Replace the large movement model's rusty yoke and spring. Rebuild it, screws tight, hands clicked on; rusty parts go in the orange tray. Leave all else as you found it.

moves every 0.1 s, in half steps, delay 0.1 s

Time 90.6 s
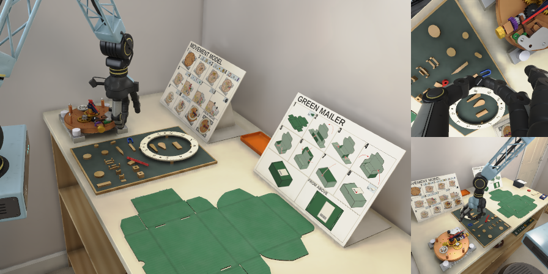C528 R434673591501600506522493597014t500480676i530595676m500517678r470595676e405515518

R551500385498552499500
R551500385498552499500
R550498386498554499500
R552498385500554500500
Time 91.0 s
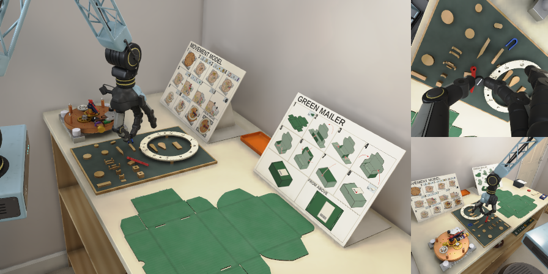C528 R444673568503600506556493583014t500480676i530595676m500517678r470595676e402510508

R548502390499552502500
R541520402497544501500
R534536423498536499500
R519548456498522499500
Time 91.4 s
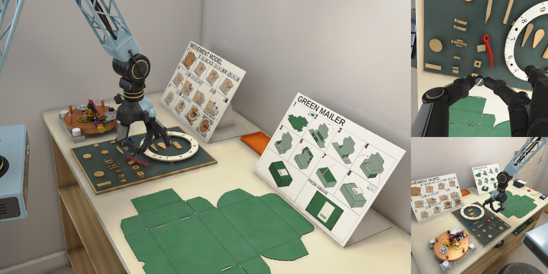C528 R453676548504600505579494561014t500480676i530595676m500517678r470595676e404510503

R507548484
R501532498
hold
R500500500
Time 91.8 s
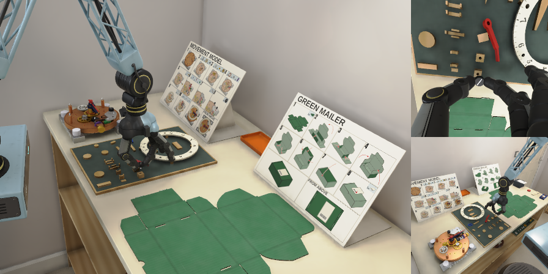C528 R454683546504600504582494558014t500480676i530595676m500517678r470595676e409512506

hold
hold
hold
R500506500
